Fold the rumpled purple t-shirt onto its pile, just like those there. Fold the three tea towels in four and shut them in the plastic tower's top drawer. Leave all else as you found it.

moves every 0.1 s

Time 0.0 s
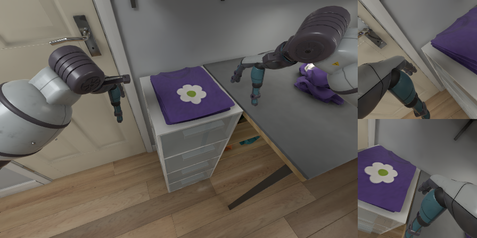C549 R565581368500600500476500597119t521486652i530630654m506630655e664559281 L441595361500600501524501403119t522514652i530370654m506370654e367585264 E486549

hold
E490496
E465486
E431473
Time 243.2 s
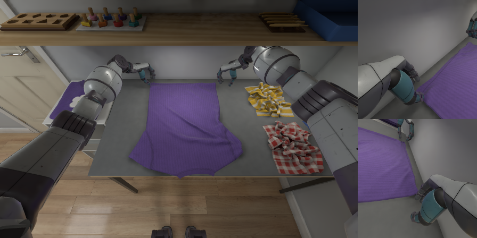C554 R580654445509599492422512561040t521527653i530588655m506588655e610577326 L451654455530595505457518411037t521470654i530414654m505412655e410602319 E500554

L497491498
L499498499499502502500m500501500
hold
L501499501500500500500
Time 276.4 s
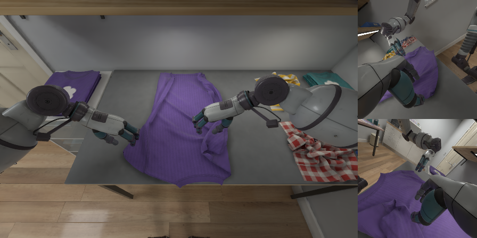C554 R532618332484599500401484503041t521527653i530588655m506589655e658574269 L449620318512599500401512500050t521477653i530406655m506407655e344587239 E500554

R521492537500502497500e497493511
R521491538500502497500e496494512
R521493537500502497500e495496513
R520493538500502497500
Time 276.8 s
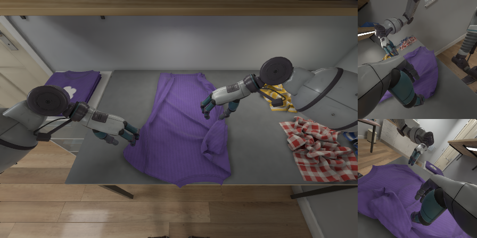C554 R542615348488599500401488505041t521527653i530588655m506589655e657572274 L449620318512599500401512500050t521477653i530406655m506407655e344587239 E500554

R519496538500502497500
R517499540
R516502542
R516505543
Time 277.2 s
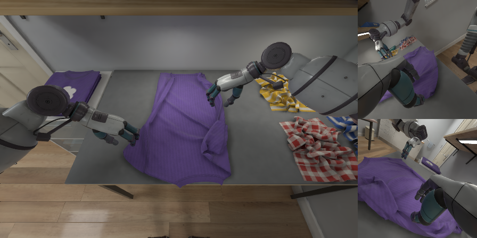C554 R549615366489599500401490507041t521527653i530588655m506589655e652573281 L449620318512599500401512500050t521477653i530406655m506407655e344587239 E500554

R515507544e485502521
R515507544
R515507544
R514508544
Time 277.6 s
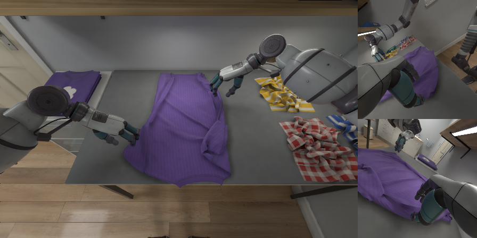C554 R555618385489599499401489507041t521527653i530588655m506589655e645575290 L449620319512599500401512500050t521477653i530406655m506407655e344587239 E500554

R513507541
R508504525
R503501509
hold
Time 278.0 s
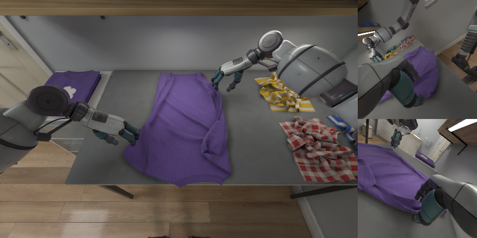C554 R558620394490599500401490507041t521527653i530588655m506589655e639576296 L449620318512599500401512500050t521477653i530406655m506407655e344587239 E500554

hold
R502509497 L499509497
R503520495e504504494 L498518495
R503525494e504505493 L498522493
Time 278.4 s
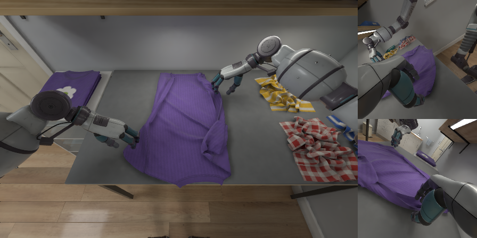C554 R559625392490600500401490507041t521527653i530588655m506589655e640577295 L448625317512599500401512500050t521477653i530406655m506407655e344587237 E500554

R503521495 L498520493
R502516496 L498515495
R501511498 L499510499
R500507501 L500506500
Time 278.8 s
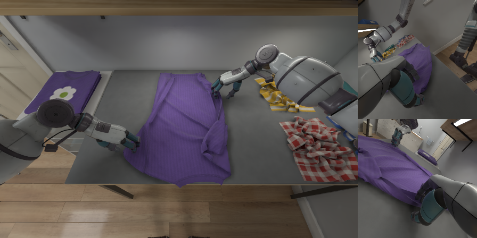C554 R560631391490599500401490507041t521527653i530588655m506589655e640579293 L447631316512599500401512500050t521477653i530406655m506407655e344588234 E500554

R499507501 L500506500
R499507500 L500506500
R500507500 L500506500
hold
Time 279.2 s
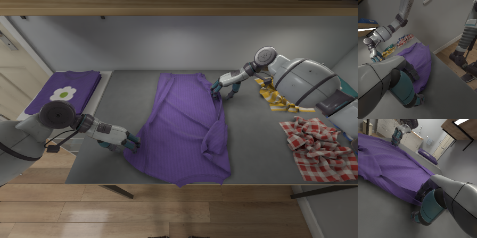C554 R560633391490600500401490507041t521528653i530588655m506589655e640580294 L447632316511599500401511500050t521477653i530406655m506407655e344588234 E500554

hold
R500504500500500500500 L501504500t501501501
hold
Rt500501500i500498500m500498500 Lt501500501i500503500m500502500
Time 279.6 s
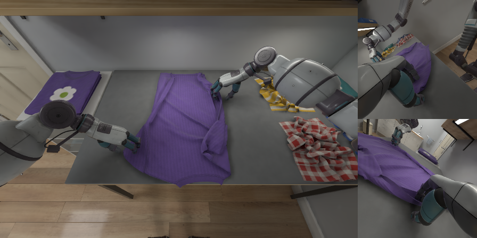C554 R560633391491600501401491507040t521528653i530588655m506589655e640580294 L447632316511599500401511500050t521477653i530407655m506407655e344588234 E500554

R499504500t500504500i500495500m500494500 Lt501496500i500506500m500505500
R498504501i500495500 Lt501495500i500506500m500505500
R497504501t500505500i500495500m500494500 Lt501495500i500507500m500505500
R497504500t500505500i500495500m500494500 Lt501495500i500507500m500506500
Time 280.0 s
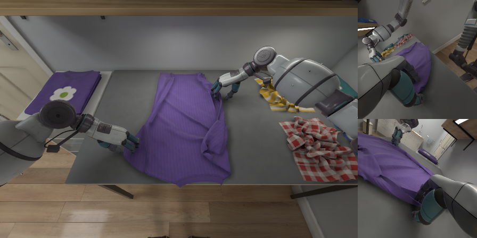C554 R559633391491600500401491507032t521530653i530582655m506582655e640580294 L447632316511599500401511500041t521475654i530415655m506413655e344588234 E500554

R497504500t500505500i500495500m500494500 Lt501494500i500507500m500505500
R497504501t501506500i500495500m500494500 Lt501493500i500507500m500506500
R497504501t501506500i500495500m500494500 Li500507500m500506500
R497504500t500506500i500495500m500494500 Lt501492500i500507500m500506500
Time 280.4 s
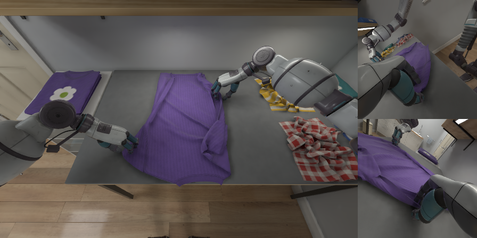C554 R558633391491600500401491507021t521534654i530576655m506574655e639580294 L447632316510599500401510500031t521473654i530423655m506421655e344588234 E500554

R497504500t500507500i500495500m500494500 L501505500t501492499i500507499m500506499
R497504500t500507500i500495500m500494500 Lt500491499i500507499m500506499
R497504501t500508499i500494500m500494499 Lt500491499i500507499m500505500
R497504501t500508499i500494500m500494499 Li500505500m500504500
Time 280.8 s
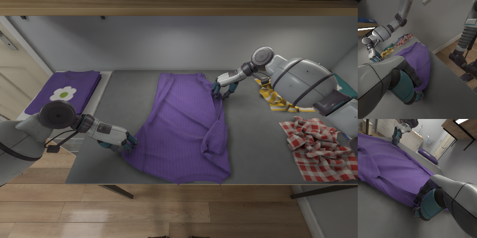C554 R557633392491600500401491507007t521541654i530569655m506567655e639581294 L447633316511599500401511500017t521466653i530431655m506427654e344588234 E500554

R497504501t500508500i500494500m500494500 Lt500493500i500505500m500504500
R498503500t500506500i500494500m500495500 Lt500493500i500505500m500505500
R498503500t500506500i500494499m500496500 Lt500493499i500506499m500505500
R498504500t500508499 Lt500492499i500506499m500505500
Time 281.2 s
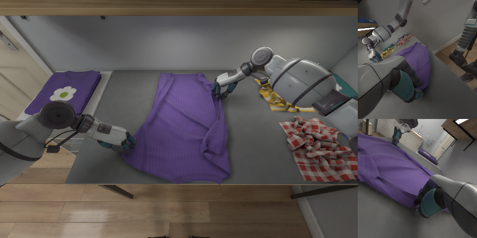C554 R556633392490600501401490507000t521544655i530564655m506562655e638581295 L447633316511599500401511500006t521461653i530437655m506433655e344588234 E500554

R497504500t501505499m500498499 Lt501492499m500505500
R497504501t502520494i499488496m501494497 Lm500505500
R496504501t504533486i498478490m501489494 Lt501494500m500505499
R497504500t506543479i498471486m501486492 L500504501t500494500m500501499
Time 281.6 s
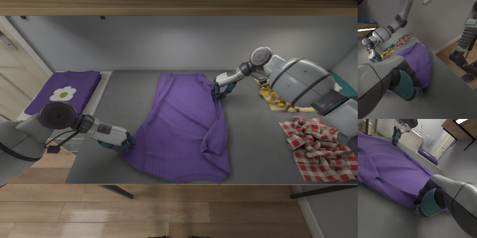C554 R555633392490600501401490507000t521547654i531562655m506560654e638581295 L447633316512599500401512500000t521457654i530438655m506437655e344588234 E500554

R497504500t505542480 Lt500495499
R497503500i497473487 Lt502484495i499511496m500506498
Lt503471488i498520491m501511495
Lt505460481i498528486m501514493
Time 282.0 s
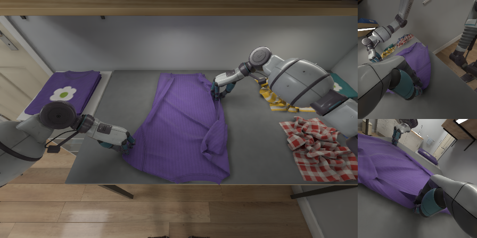C554 R554633392490600501401490507000t521547654i530562655m509560654e638581295 L447633316512599500401512500000t521454653i533439655m506439654e344589234 E500554

Rm498488493 Lt505461482i497527487
hold
hold
Lt507462482
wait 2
R499498500 L499500500
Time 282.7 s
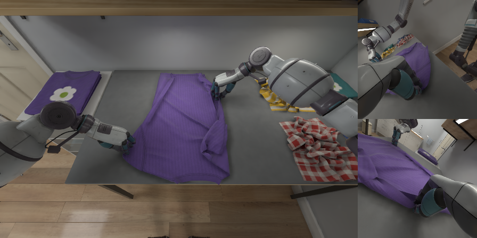C554 R554633392490600501401490507000t522547654i530562655m510560655e638581295 L448633316512599500401512500000t520454653i530438655m504441653e344589234 E500554

R498492500 L498496500
R498486500 L497494499
R499485500 L497493499m503510495
R499485500 L498492498
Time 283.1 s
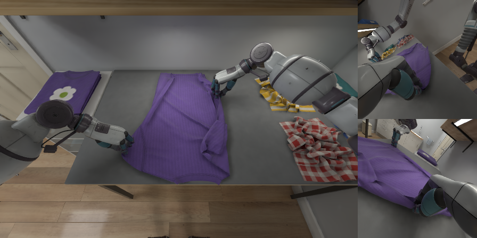C554 R554629391490600501401490507000t522547654i530562655m510560655e638580295 L447631315512599500401512500000t519453653i530439654m504441653e343587233 E500554

R499486500e502492502 L498492499
R497487500e502492503 L497493499t507463483
R495488500 L497494499
R492489500 L497495499
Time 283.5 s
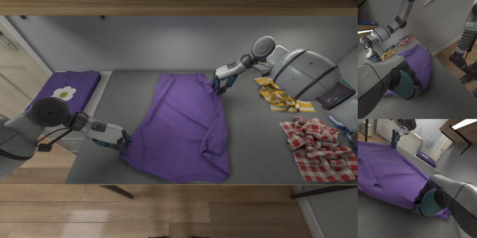C554 R552623391490600500401490507000t522547654i530562655m510560655e639577296 L446627314512599500401512500000t518452652i530439654m503440654e342584233 E500554

R490489501 L497495499
R487491500 L497497498
R485492500 L497497498
R484494500 L497497499
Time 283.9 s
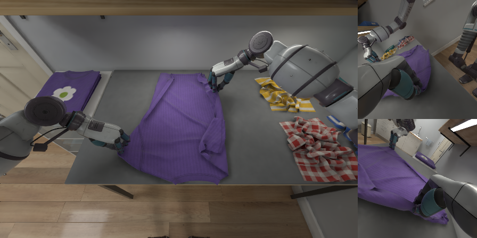C554 R547619391490600500401490507000t522547654i530562655m510560655e637576299 L444626314512599500401512500000t518452652i530439654m503440654e341582232 E500554

R484496500 L498497499
R484499500 L499498499
R485502500 L499498500
R485505500 L500498500
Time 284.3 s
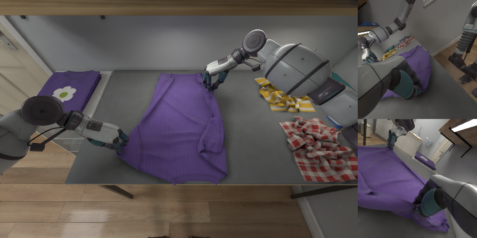C554 R541618391490600500401490507000t522547654i530562655m510560655e634577301 L444625313512599500401512500000t518452652i530439654m503440654e340581232 E500554

R484506500 L500498500m504512493
R485507501e493501506 L501497500
R486508501 L501497500
R487509500501500502500 L503497500
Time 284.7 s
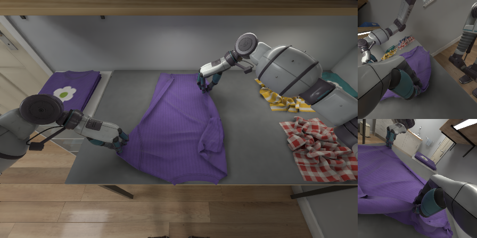C554 R534621392490600500401490507000t522547654i530562655m510560655e631578303 L444624314512599500401512500000t518452652i530439654m503440654e340581232 E500554

R488510499501500504500 L503497500
R490509500500500505500 L504496501
R490510500500500505500 L504496501
R490511500501500504500 L504497501
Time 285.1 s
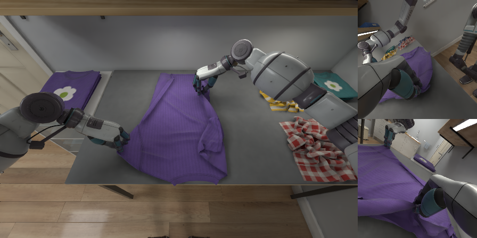C554 R529625392484599501402484507000t522547654i530562655m510560655e629583303 L446622314512599500401512500000t518452652i530439654m503440654e341582233 E500554

R490510500501500504500 L504497501
R494506500
L501499500
hold
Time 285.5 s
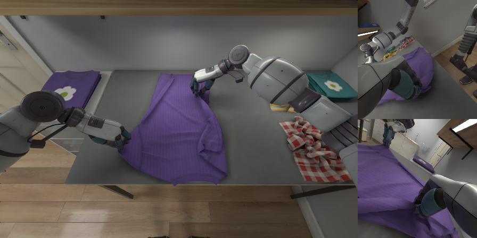C554 R526628392481598501402481507000t522547654i530562655m510560655e627586302 L447621314512599500401512500000t518452652i530439654m503440654e341582234 E500554

hold
R500500500
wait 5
Rt504538482i498476488m497490493 L505497500
R499501500t502519491i499493496m496503497 L511493501
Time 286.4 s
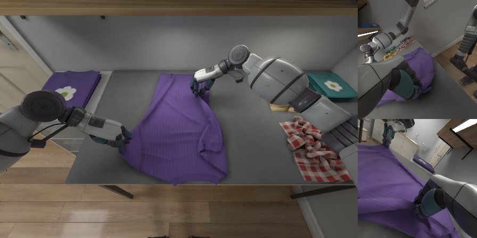C554 R526628392481598501402481507000t522547654i530563655m509561654e628586302 L448620314512599500401512500000t518452652i530439654m503440654e342583235 E500554

Rt500494498i500514501m497518500 L514491501
Rt499482500i500522500m498524502 L514491501
R500500500t500479500i500523499m499522501 L513491501
R499500500t500486501i500514499m499510500 L513491501
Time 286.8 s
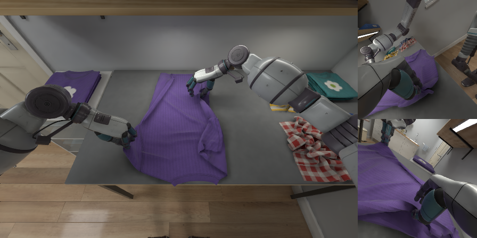C554 R526628392481598501402481507035t521531653i530585654m506585654e627586302 L454616315512599500401512500000t518452652i530439654m503440654e344587240 E500554

Rt500496500i500504500 L514491501
R499501500 L515492500
R498501500t500501500 L516492501
R497500500i500499500 L517492501
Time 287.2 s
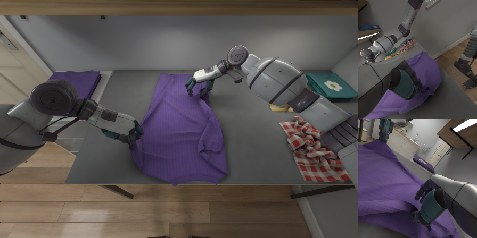C554 R525628392481598501402481507037t521529653i530587655m505586654e627586302 L461613315512599500401512500000t518452652i530439654m503440654e348591245 E500554

R497499500 L518493500
R497499500 L519493500
R497500500 L519493501
R496500500 L519493501
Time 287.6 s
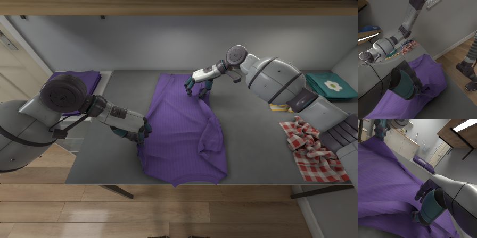C554 R524628392481598501402481507037t521529653i530586655m505586654e626586303 L468610315512599500401512500000t518452652i530439654m503440654e353596253 E500554

R496500500 L519493500
R496499500 L519493500
R497498500 L519494500
R497498500 L519496501
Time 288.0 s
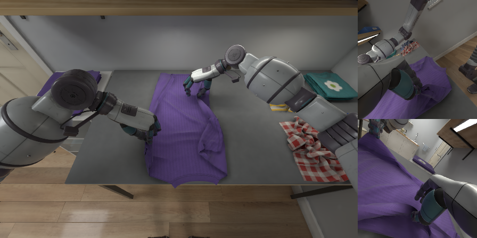C554 R522627392481598501402481507037t521529653i530586655m505586654e626586304 L477607315512599500401512500000t518452652i530439654m503440654e358600260 E500554

R498496500 L519500500
R499494500 L518503500
R500492500 L518506500
R500492499 L518508500
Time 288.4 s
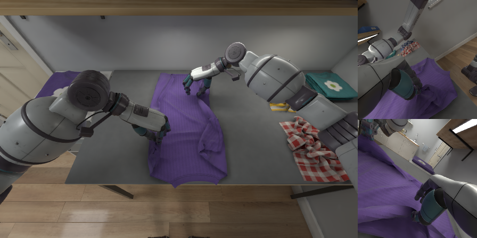C554 R522625392481598501402481507037t521529653i530586655m505586654e626585304 L485609315512599500401512500000t518452652i530439654m503440654e364604266 E500554

R500491499 L518508500
R500491500 L518508500
R500491500e502493502 L518508500
R500491500 L519508500
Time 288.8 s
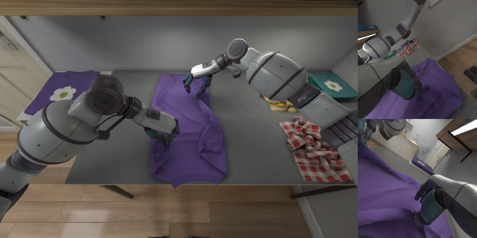C554 R522621391481598501402481507037t521529653i530586655m505586654e626584305 L492613316512599499401512500000t518452652i530439654m503440654e371609269 E500554

R503491501 L518508500
R507493502 L516509500
R513493505499501499500 L514509500501500499500
R517494506499502498500 L513509500501500498500
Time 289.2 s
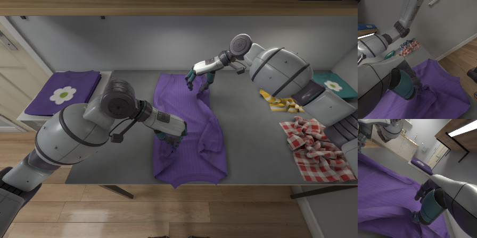C554 R526618393482598501402482508037t521529653i530586655m505586654e627582305 L499617316513599500401513500000t518452652i530439655m503440654e376613271 E500554

R522494507500503498500 L512510499500500498500
R525495508500503497500 L511511499500500497500
R526495509500503497500 L510510500
R526495509499502497500 L510510500500500498500
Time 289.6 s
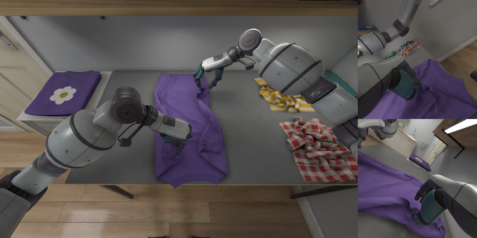C554 R536616396485599502402485512037t521529653i530586655m505586654e631579303 L504621316516599500401516500000t518452652i530439654m503440654e379617270 E500554

R527495509499502497500e509489498 L510510500500500497500
R526495509500503497500e509489498 L510511500
R526496509500503497500e508491497 L510510499500500498500
R525495508500503498500 L510509499500500498500
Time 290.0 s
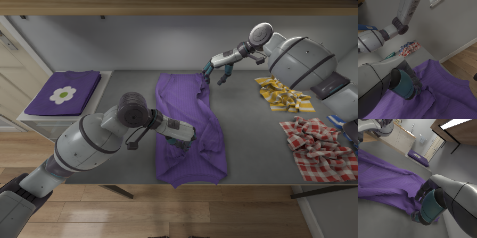C554 R548614400489599502402489516037t521529653i530586655m505586654e634575303 L508625315519598499402519500000t518452652i530439654m503440654e382620268 E500554

R516497505 L506506500
R505499502500500499500
hold
R499501500
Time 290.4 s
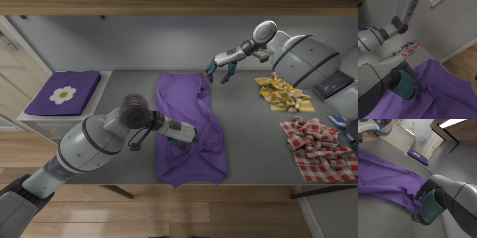C554 R551613401490600502402490516037t521529653i530586655m505586654e635573302 L509626316520598500402520500000t518452652i530439654m503440654e383621268 E500554

L500500500
hold
hold
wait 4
L502501500m504511493
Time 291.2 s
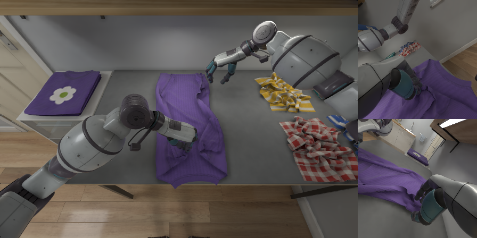C554 R551613401490600502402490516037t521529653i530586655m505586654e635574302 L509626316520598500402520500000t518452652i530439654m503440654e383621268 E500554

L503502500t506475489i499515493m503504496
L504502500t503498498i500493501m500487500
L504502500t502517501i499478500m498483500
L504503500t502522501i499477500m499477500
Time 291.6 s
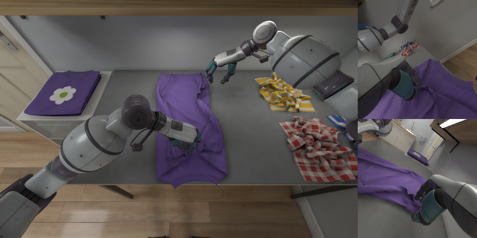C554 R551613401490600502402490516037t521529653i530586655m505586654e635574302 L511627316520598500402520500004t520453651i530430655m506428654e384622268 E500554

L503503500t501521502i499479499
Lt500508500i500492499
Lt500501500
Li500501500
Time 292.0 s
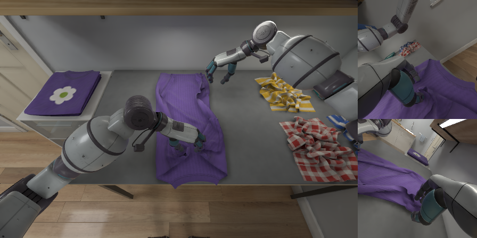C554 R551613401490600502402490516037t521529653i530586655m505586654e635574302 L512628316520598500402520500039t521471653i530412654m506412654e385622268 E500554

hold
hold
L503494500
L505489501
L506487502
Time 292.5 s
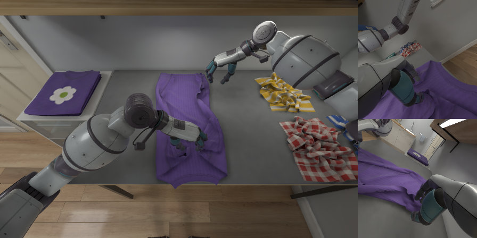C554 R551613401490600502402490516037t521529653i530586655m505586654e635574302 L513625316520598500402520500039t521471653i530413654m506412654e386622270 E500554

L505488502
L503488505
L499488509
L492489516500499501500
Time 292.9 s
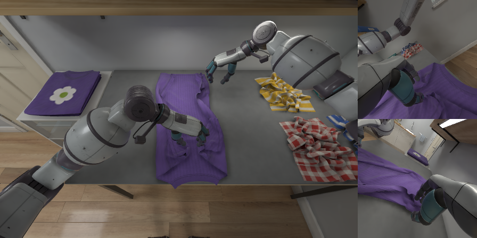C554 R551613401490600502402490516037t521529653i530586655m505586654e635574302 L513620319519598500402519500039t521471653i530413654m506412654e388621275 E500554

L485491522
L480491528500498502500
L477492532500498502500
L476493533500499502500e493488509
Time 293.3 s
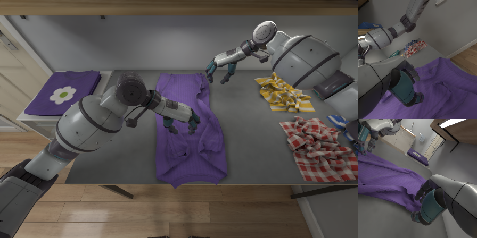C554 R551613401490600502402490516037t521529653i530586655m505586654e635574302 L504616331517599500401517497039t521471653i530413654m506412654e385615279 E500554

L475493533500499503500e494488509
L476492533500498503500
L475491533500498503500
L475493532500498503500
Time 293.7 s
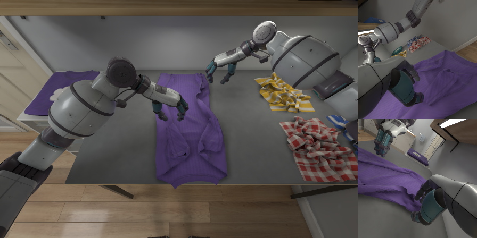C554 R551614401490600502402490516037t521529653i530586655m505586654e635574302 L494613345513599500401513495039t521471653i530413654m506412654e382610283 E500554

L475493533
L477494534500499502500
L478496535500498503500
L481500537
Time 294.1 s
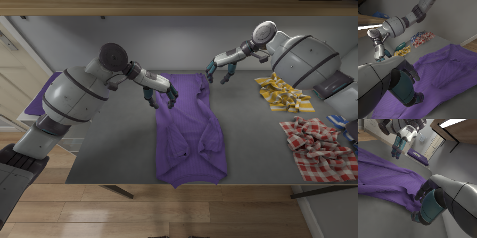C554 R551613401490600502402490516037t521529653i530586655m505586654e635574302 L483611359510599500401510493039t521471653i530413654m506412654e381605287 E500554

L483504538
L485506540
L485508540
L486509541
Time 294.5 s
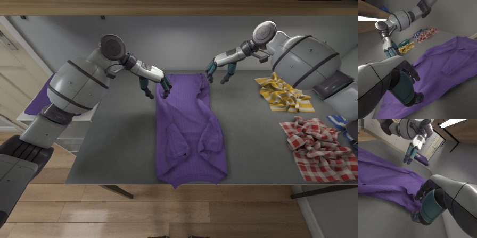C554 R551613401490600502402490516037t521529653i530586655m505586654e635574302 L477613376510599500401510493039t521471653i530413654m506412654e384602293 E500554

L486509541
L486508541
L486509541
L486509541
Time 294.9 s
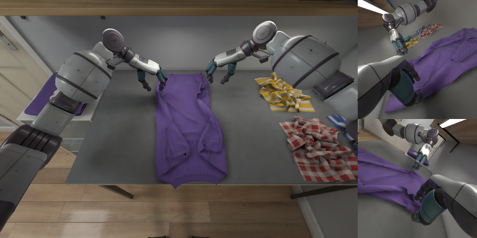C554 R551613401490600502402490516037t521529653i530586655m505586654e635574302 L470617394510599499401510493039t521471653i530413654m506412654e389599301 E500554

L487508538
L493505523
L498502508
hold
